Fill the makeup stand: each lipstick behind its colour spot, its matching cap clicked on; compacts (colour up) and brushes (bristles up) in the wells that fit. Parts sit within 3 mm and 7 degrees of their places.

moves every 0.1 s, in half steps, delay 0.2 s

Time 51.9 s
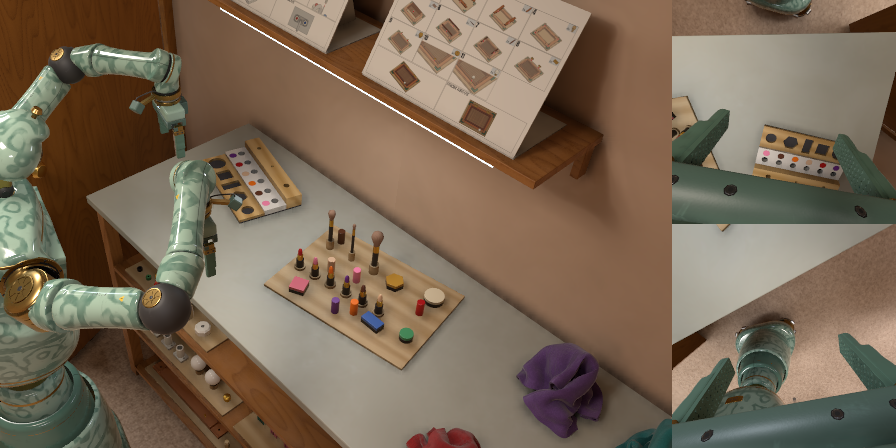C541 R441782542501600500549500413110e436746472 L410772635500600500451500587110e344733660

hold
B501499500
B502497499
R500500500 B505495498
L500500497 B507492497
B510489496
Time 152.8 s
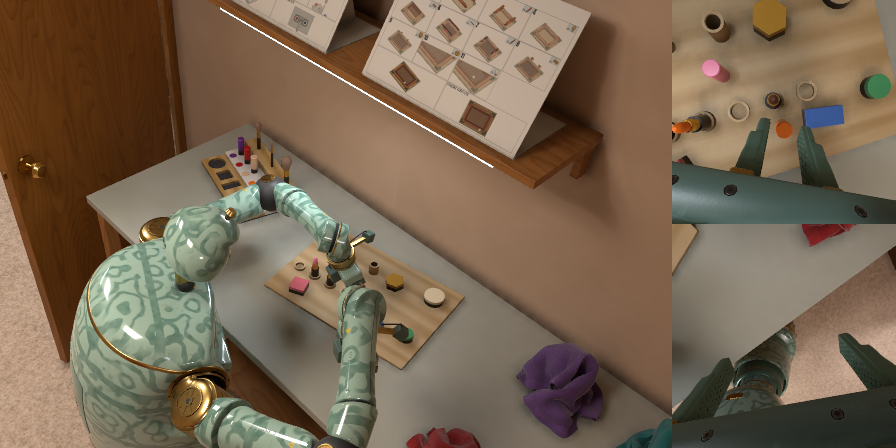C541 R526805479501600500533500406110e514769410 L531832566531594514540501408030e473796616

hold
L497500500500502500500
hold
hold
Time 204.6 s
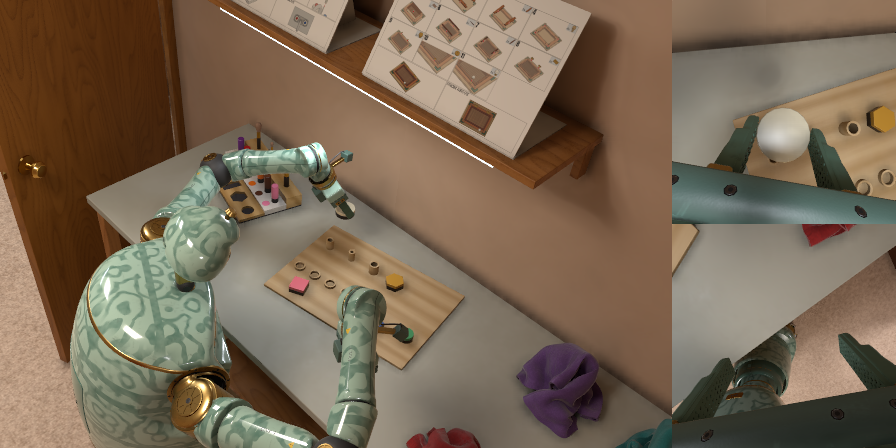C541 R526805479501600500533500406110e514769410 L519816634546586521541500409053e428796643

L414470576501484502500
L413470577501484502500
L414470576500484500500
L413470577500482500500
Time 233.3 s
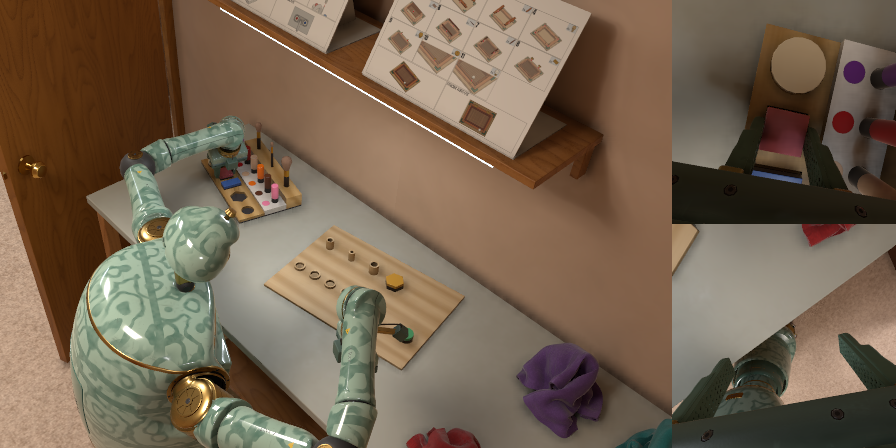C541 R526805479501600500533500406110e514769410 L431846700483594531589501547041e384796639

hold
hold
L498500501500500500510
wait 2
L499500498
hold
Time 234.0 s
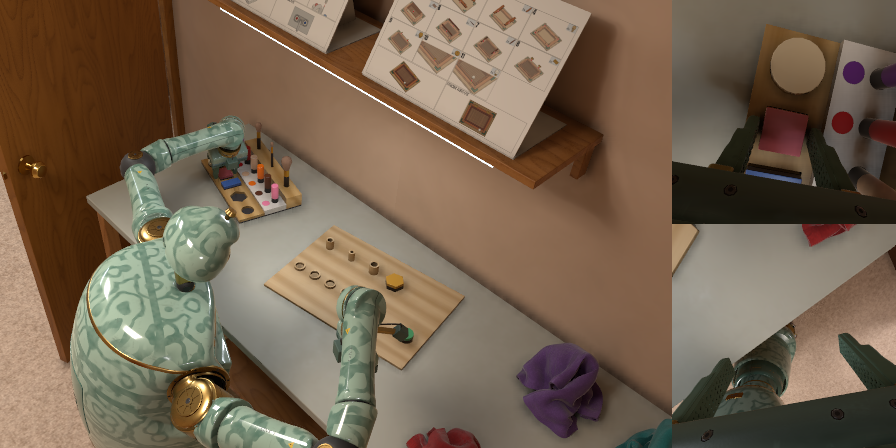C541 R526805479501600500533500406110e514769410 L431846700483594531589501546051e384796639

hold
L500488500
L499470498
L504444495
L512424486500504500500
L535422470498510501500
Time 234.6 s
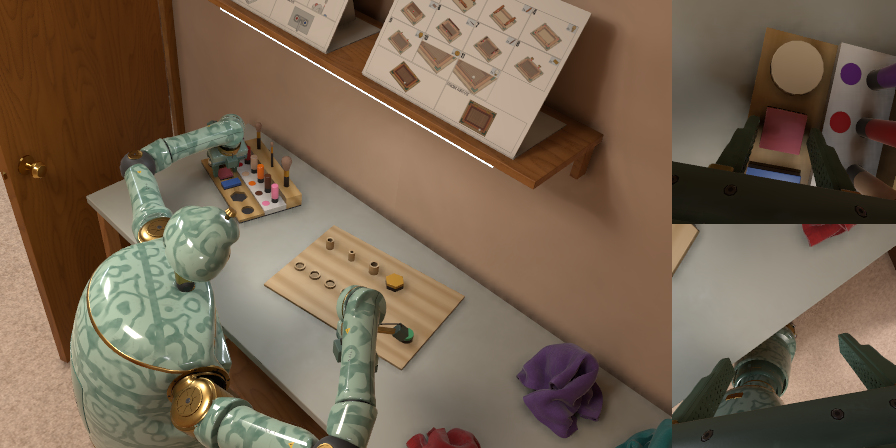C541 R526805480501600500533500406110e514769410 L431842700483594531588501547051e384795639

L556434451498516501500
L572446436500522500500
L579458431500526500500
L586476424500528500500
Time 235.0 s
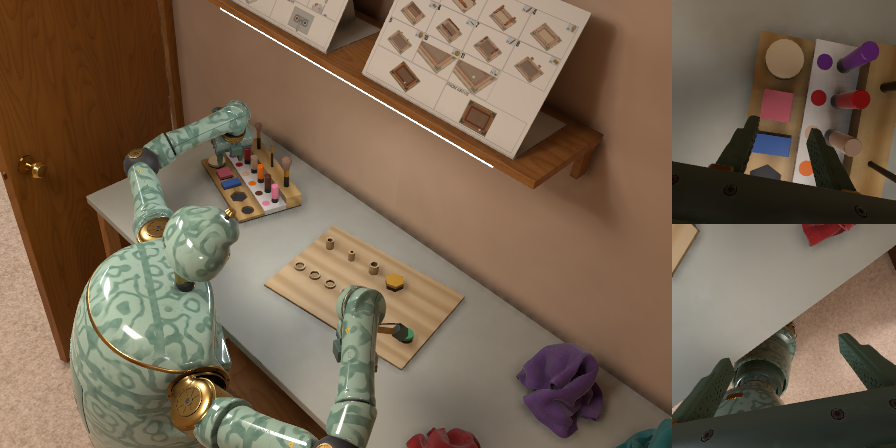C541 R526805480501600500533500406110e514769410 L439827693485594532592501539051e388794640

L587492423498528501503
L591498421497530500500
L589502422499532498500
L591504421499534498500
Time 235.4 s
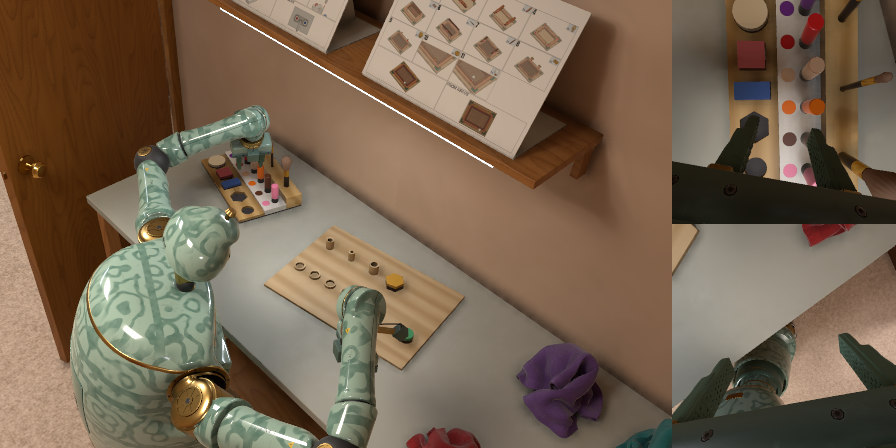C541 R526805480501600500533500406110e514769410 L459823676493594534599501517054e396793642

L591506421500534500503e560492509
L591510421500534500500e565490505
L590510419499534498500
L588510420499534498500
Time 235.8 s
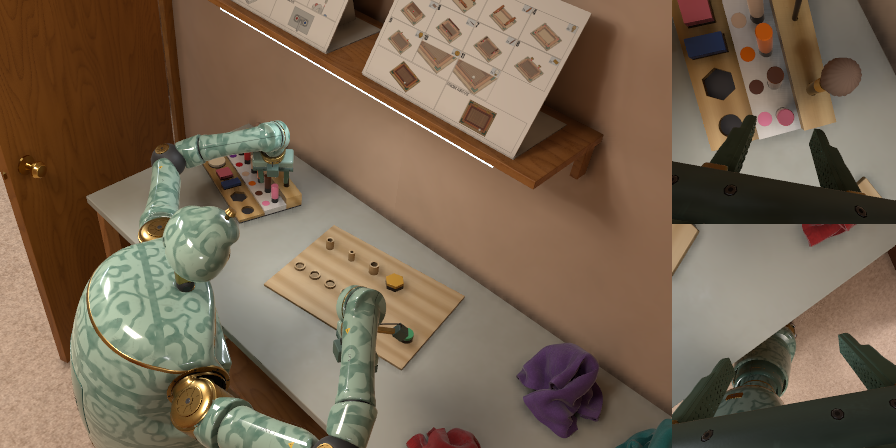C541 R526805480501600500533500406110e514769410 L476824662500594535600501496057e409792644

L586510421499534498504
L587512423499534498500
L587512423499534498500
L586510421500534500500
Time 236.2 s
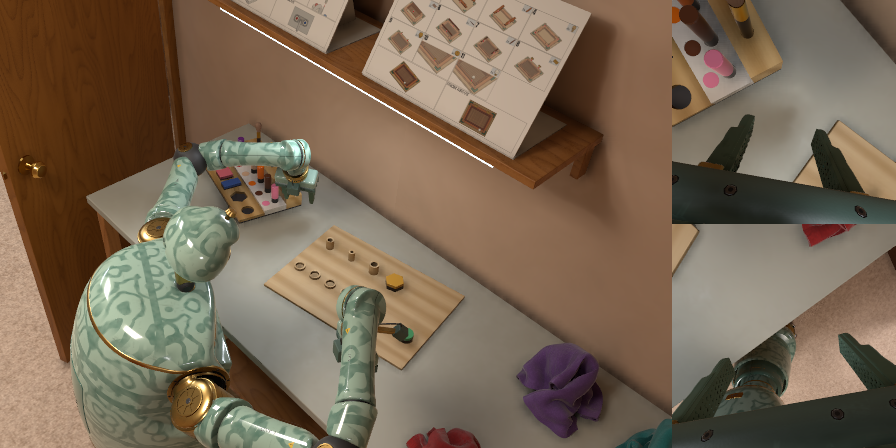C541 R526805480501600500533500406110e514769410 L495826646509594533596501471061e424792643

L586510421500532500500
L586510421499530498500
L588512420499532498503
L588510420499532498500
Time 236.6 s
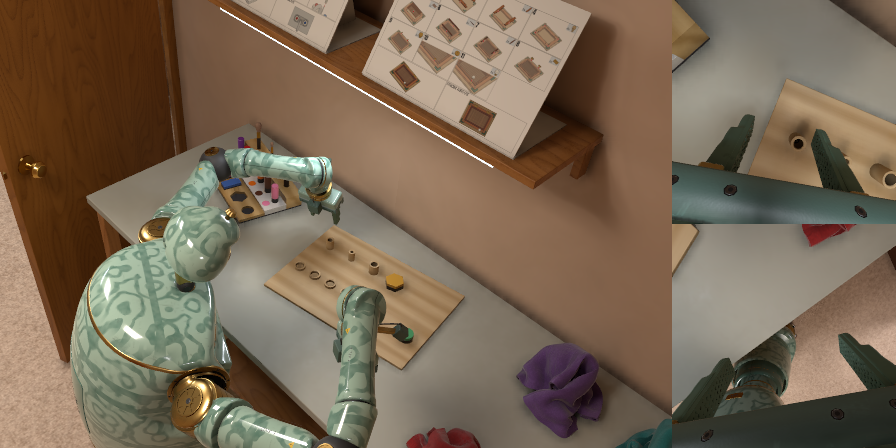C541 R526805479501600500533500406110e514769410 L516829628517594530585501447061e442793639

L586510421500530497500
L588510420500528497500
L588510420500526497500
L586510421500526500500
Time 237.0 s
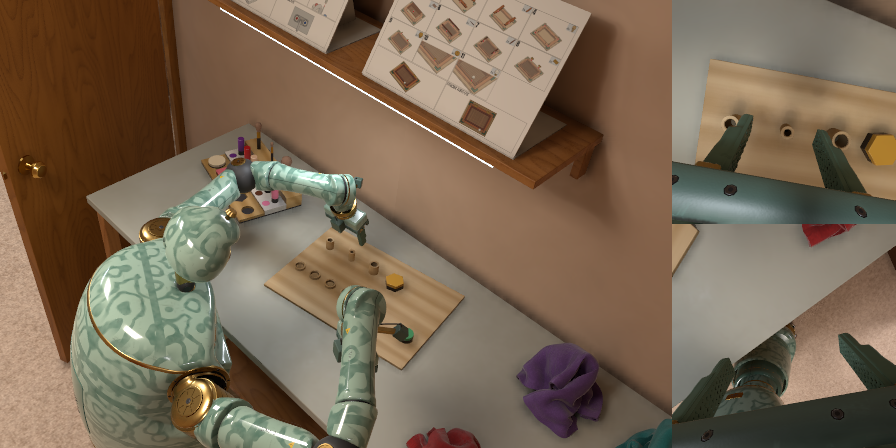C541 R526805480501600500533500406110e514769410 L535832611523594525572501430064e460796629

L583510426500524500500
L571518434500520497500
L556526451500516497500
L535528470
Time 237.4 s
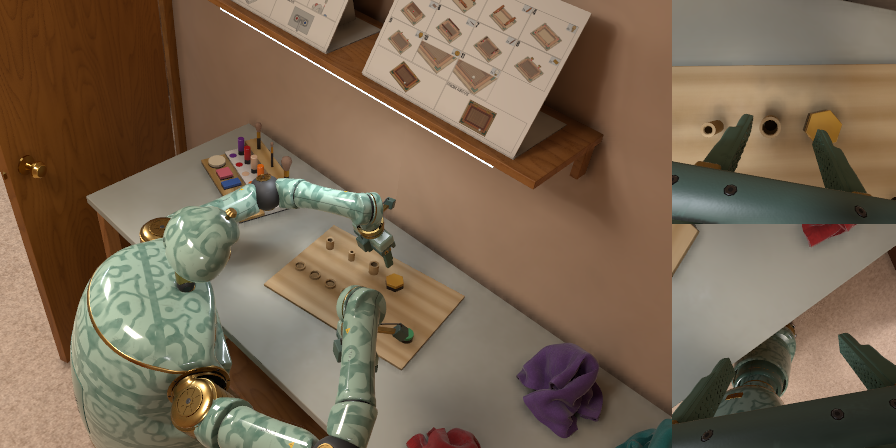C541 R526805479501600500533500406110e514769410 L551834598526594521560501420064e474799615

L518522484499504498500
L507512495
hold
hold
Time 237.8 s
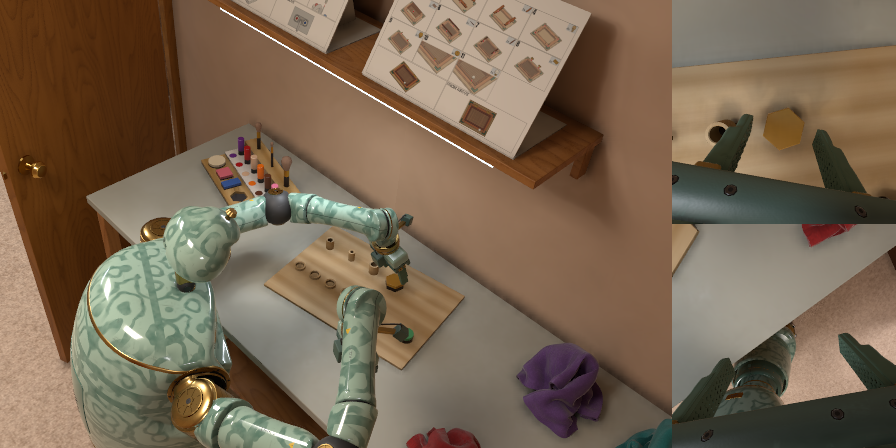C541 R526805479501600500533500406110e514769410 L558839591528594519555501416064e478802610

hold
L498510501
L498522501
L498526501
L498522501
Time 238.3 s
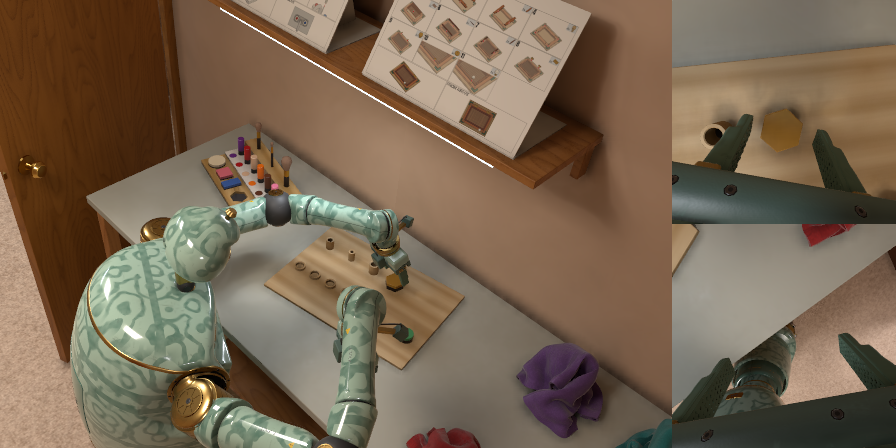C541 R526805479501600500533500406110e514769410 L558841592528594519555500416064e478803610

L498514501
L499508498
L499504498
hold
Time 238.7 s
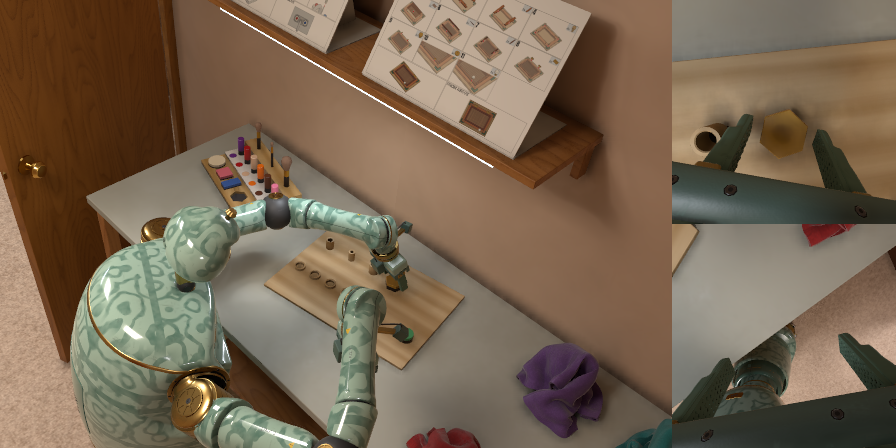C541 R526805479501600500533500406110e514769410 L558845592528594519555500416064e477805610

hold
L498498501500500500460
L498498501500500500460
L500498500500500500460
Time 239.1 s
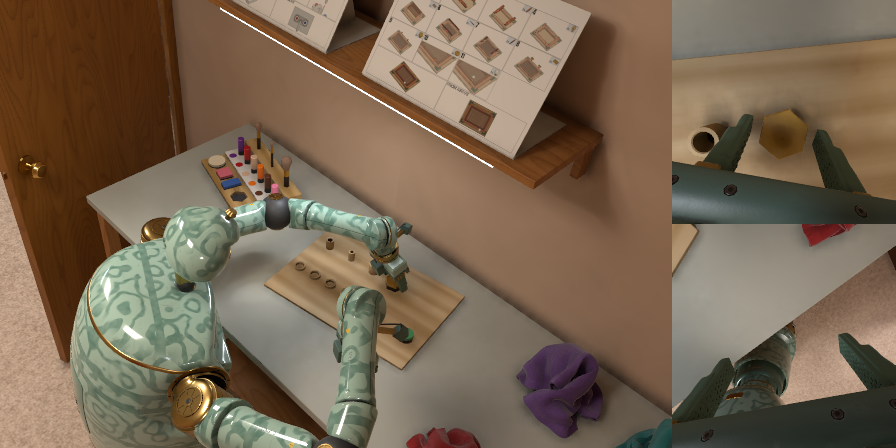C541 R526805479501600500533500406110e514769410 L558846592528594519555500416064e477805610

L500498500500500500490
L499498498500500500490
L497498500500500500490
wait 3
L498486501
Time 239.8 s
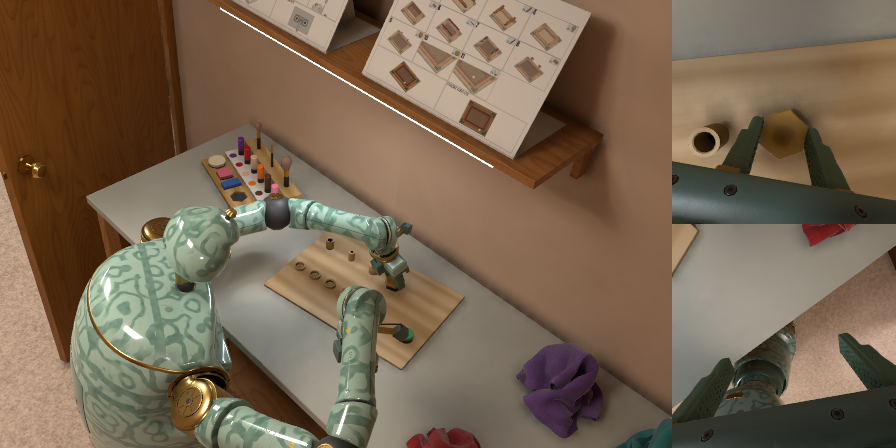C541 R526805479501600500533500406110e514769410 L558846592528594519555501416044e477805610

L497470502
L487446509
L476434517
L453440534
L434458549500498500500
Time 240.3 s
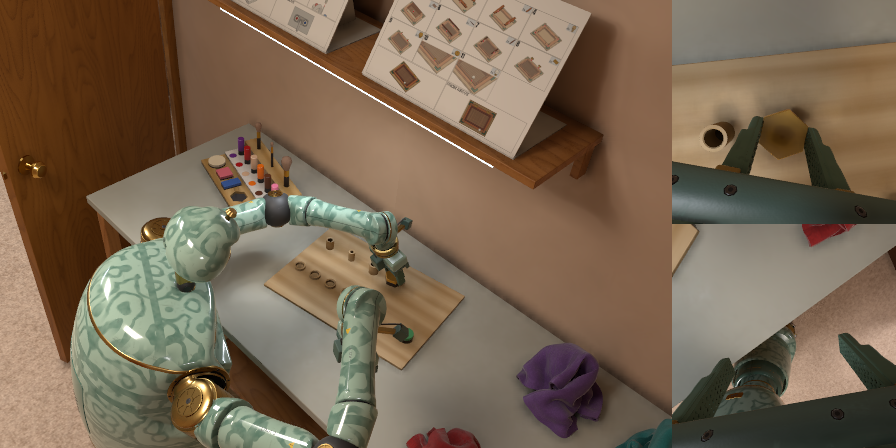C541 R526805479501600500533500406110e514769410 L556838593528594519555500416044e476800613

L421472561
L415484563498498501500
L410488567500496503500
L411490568500494503500
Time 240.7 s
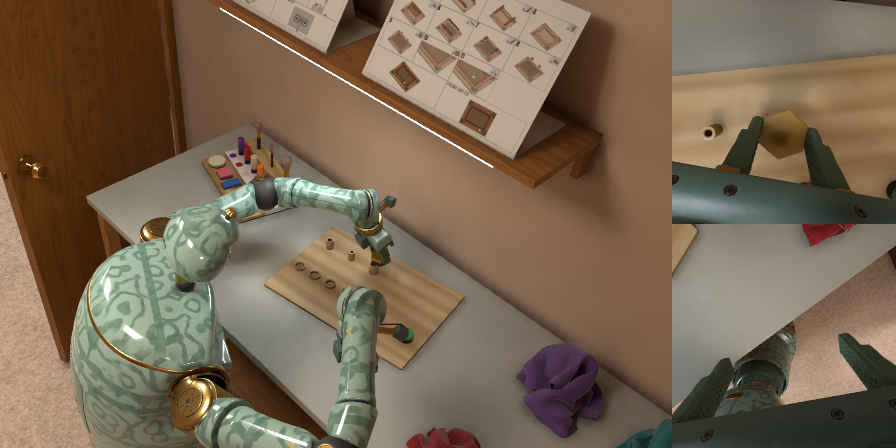C541 R526805480501600500533500406110e514769410 L542830603529594519556500417044e463797627

L411488568500494503500
L408488568500492503500
L410488567500492503500
L411490568501490502500
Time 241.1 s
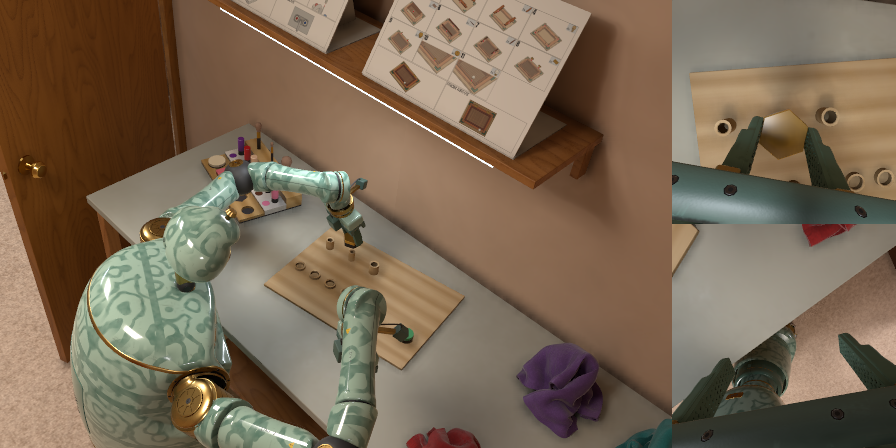C541 R526805479501600500533500406110e514769410 L524827617528594520559500419044e445796638

L411490568500490500500
L410488567498488501500
L410488567500488503500
L411488568500488503500
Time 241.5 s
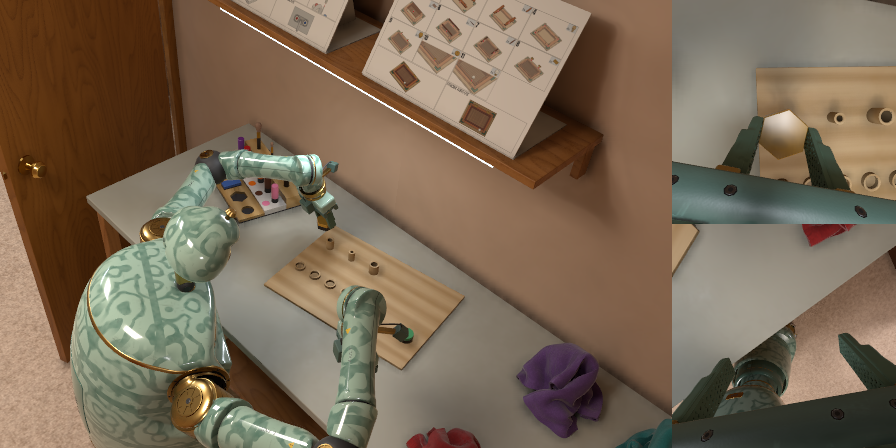C541 R526805479501600500533500406110e514769410 L505825630527594522564500423044e424795643

L411488568498486501500
L411488568500484500500
L413488567501486502500
L413490567501486502500
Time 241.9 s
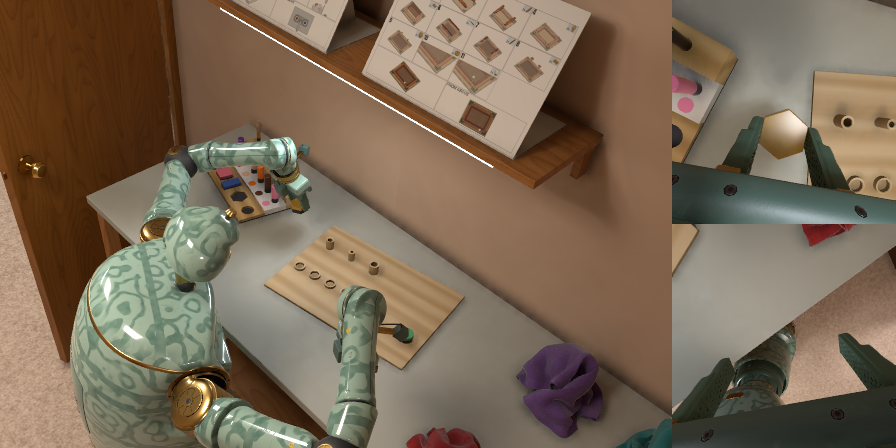C541 R526805480501600500533500406110e514769410 L487823644524594524571500430044e404794644

L413494567501486502500
L412500566500486500500
L413516564500486500500
L419534562501488502500e427502471
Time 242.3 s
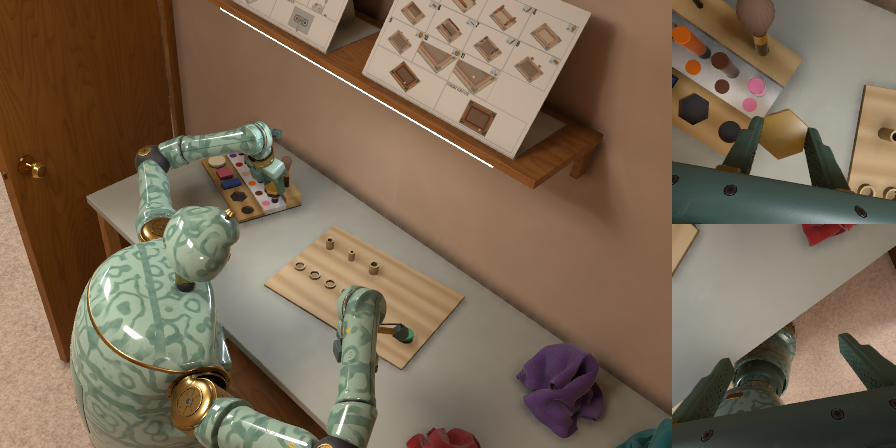C541 R526805480501600500533500406110e514769410 L466821660520594526579500438044e387792640

L426550558501488502500e437506471
L431558552500490500500e449508473
L445560539500492500500
L463556527
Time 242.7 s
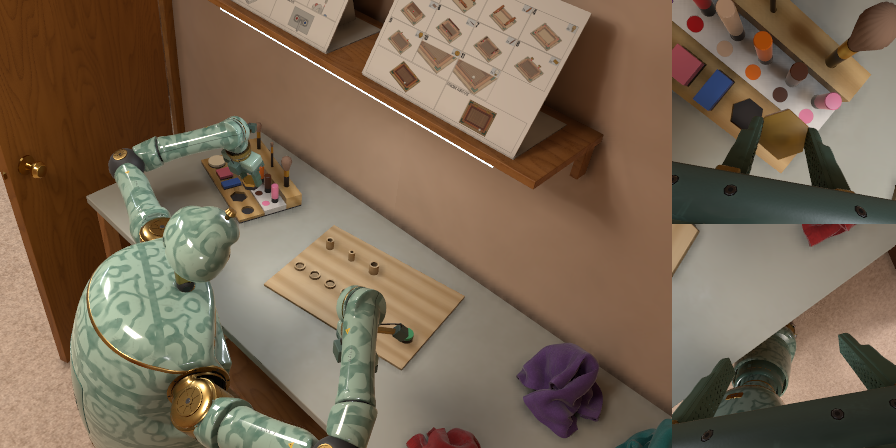C541 R526805480501600500533500406110e514769410 L452829670518594528583501444044e373793633

L480542514
L492526506
L498512501
hold
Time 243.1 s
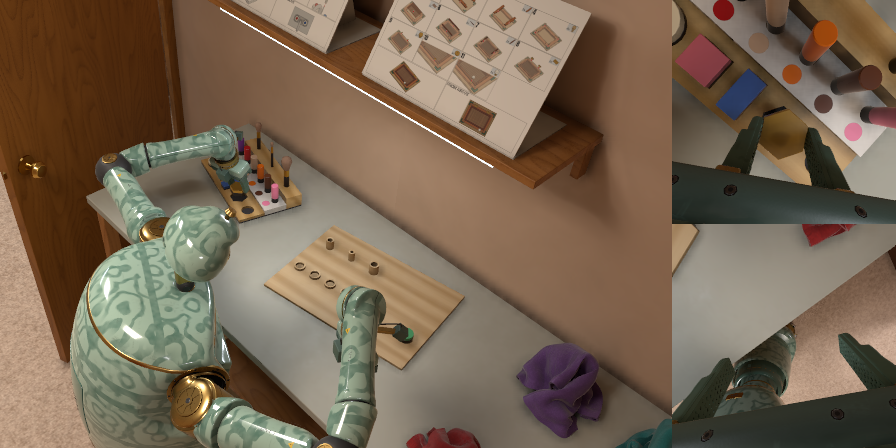C541 R526805480501600500533500406110e514769410 L445840675517594528584501446044e369793631

hold
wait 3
L499502498500498500500
L499506498
L498510501
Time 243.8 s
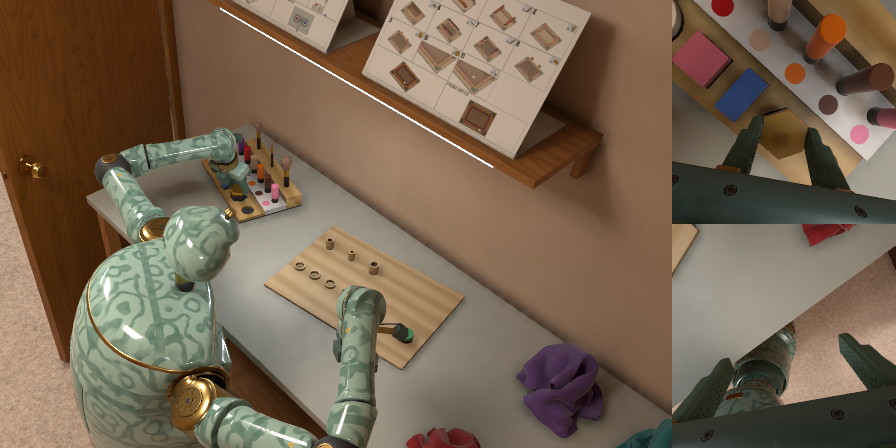C541 R526805480501600500533500406110e514769410 L445841675517594528585501447044e369793631

L498510501
L500510500
L499510498
L499510498
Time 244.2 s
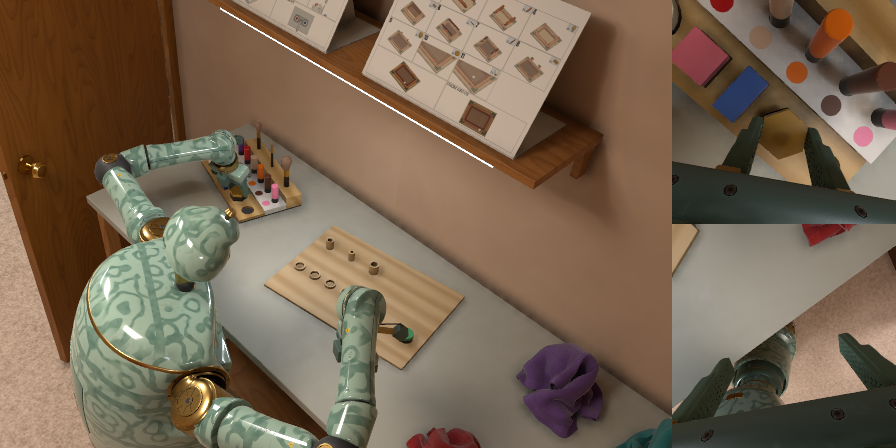C541 R526805480501600500533500406110e514769410 L444843676517594528585501447044e369793631

L499510498
L500508500
hold
hold
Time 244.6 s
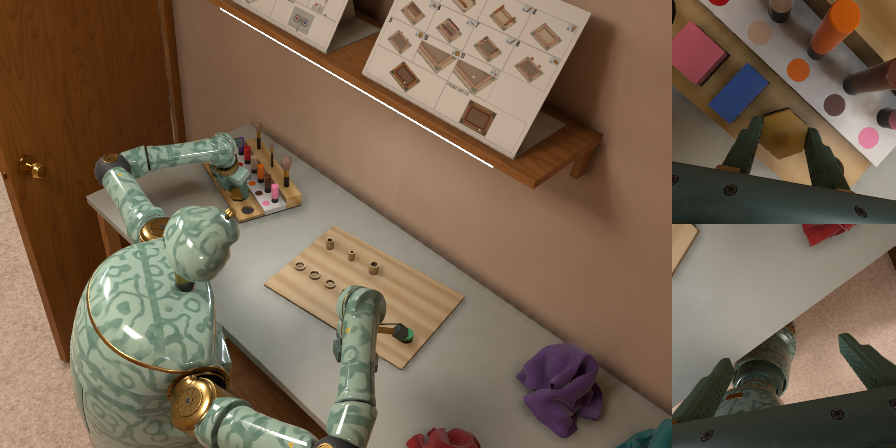C541 R526805480501600500533500406110e514769410 L444846675517594528585501447044e369794631

L499500498500500500510
hold
hold
hold
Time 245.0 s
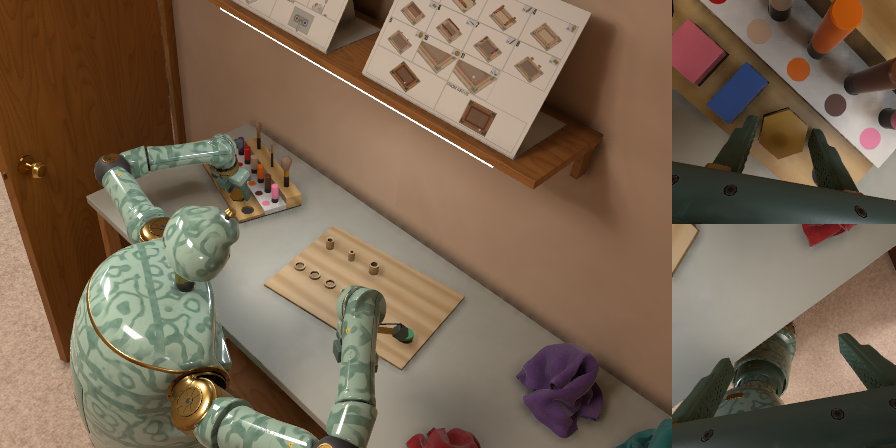C541 R526805479501600500533500406110e514769410 L444846675517594529585501447054e369794631

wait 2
L500486500
L500470500
L505450497500502500500e505502504
L512438489
L532450472500506500500
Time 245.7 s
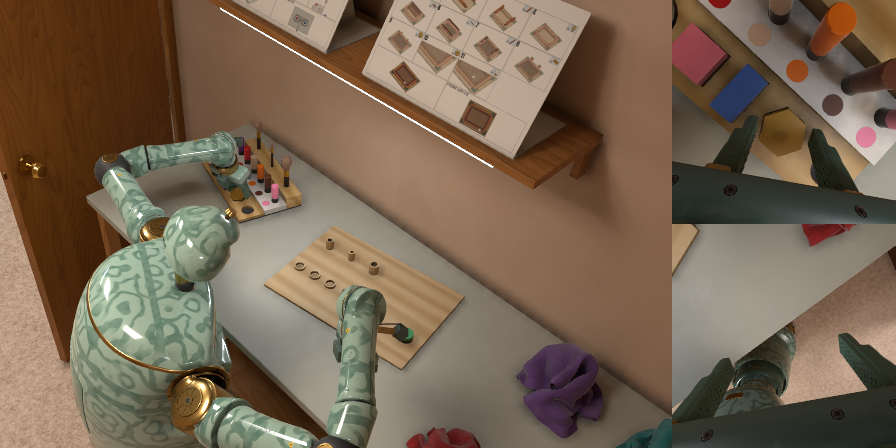C541 R526805480501600500533500406110e514769410 L445840675517594528585501447054e370793631

L552472453500510500500
L572490439500514500500
L582498429500516500500
L585502422500520500500
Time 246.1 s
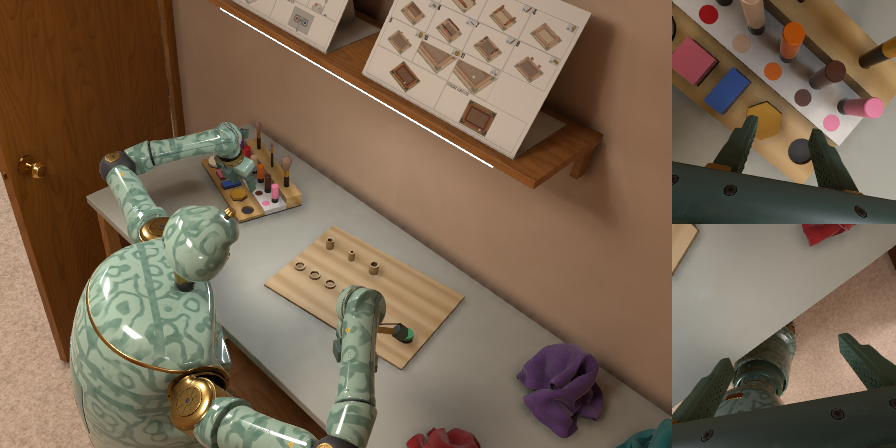C541 R526805479501600500533500406110e514769410 L453833668519594528582501443054e376793635

L584502421500520500500
L582502422499520498500
L585500420499520498500
L582502419500522500500
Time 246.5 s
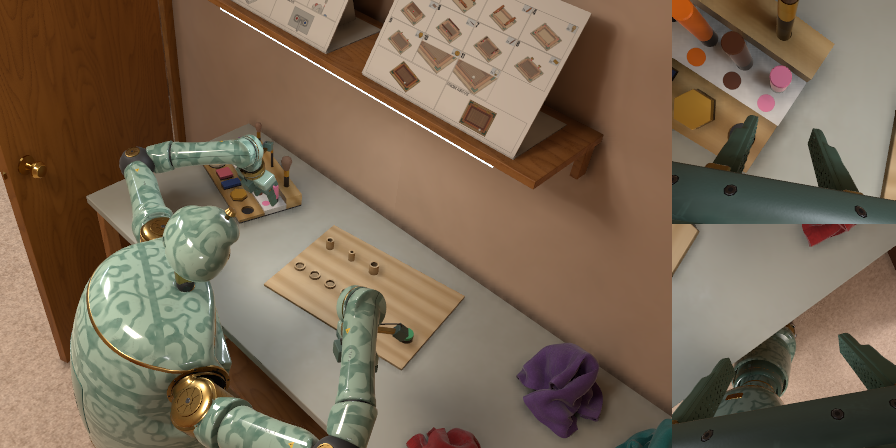C541 R526805480501600500533500406110e514768410 L471833653522594525573501432054e390793641

L582502419500522500500
L580500419499520498500e590504509
L580500416499520498500
L578500417499520498500
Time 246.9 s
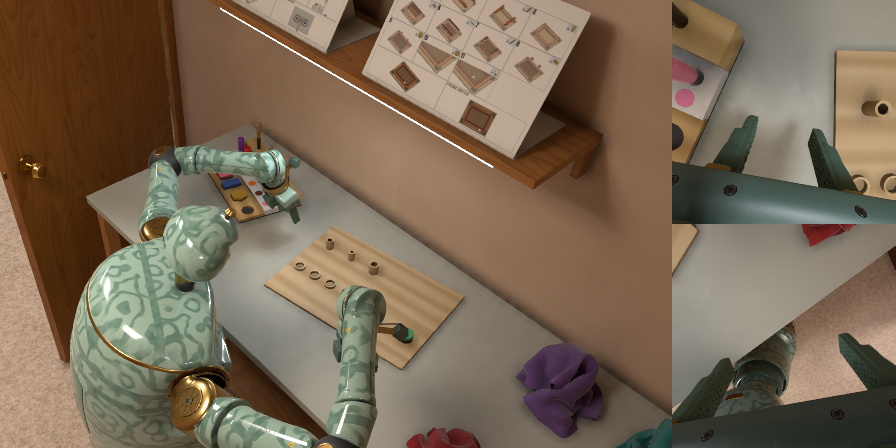C541 R526805480501600500533500406110e514769410 L491834634526594521561501421054e409795644

L577502415500520500500
L576502414500520500500
L575500412499520498500
L572500414499518498500
